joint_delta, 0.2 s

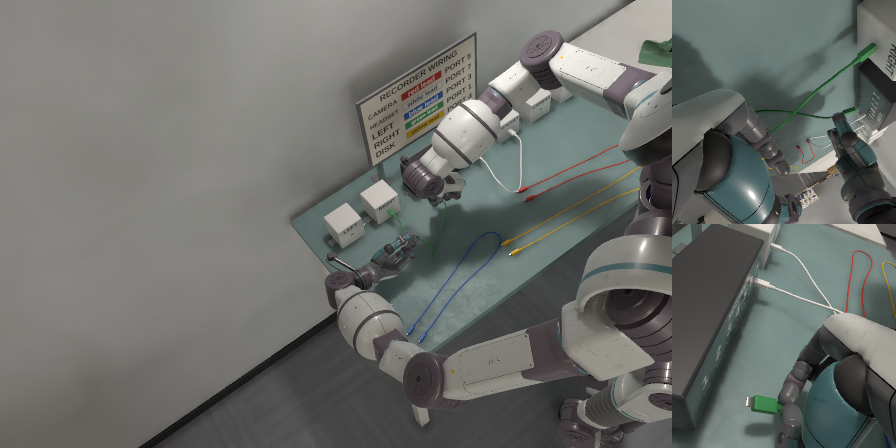R joints 80 43 -104 94 65 -95 -168, 600 -315 46, 23 -4 -97, -64 -76 -12, 0, tips 20 46 133, 28 63 135, 9 55 84. L joints 55 18 -64 55 128 -85 71, 609 -94 130, -49 -77 41, 18 37 91, 11, tips 21 -36 153, 23 -80 155, 9 -54 93. Torso joints 553. Base. Camera 108 778 1560, 40 -47 -79, -88 -44 -19

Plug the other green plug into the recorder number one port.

R488492519456536506505501t505505498i501495497m500500500 L500500500501500500500499t500499500m500500500 B500500500
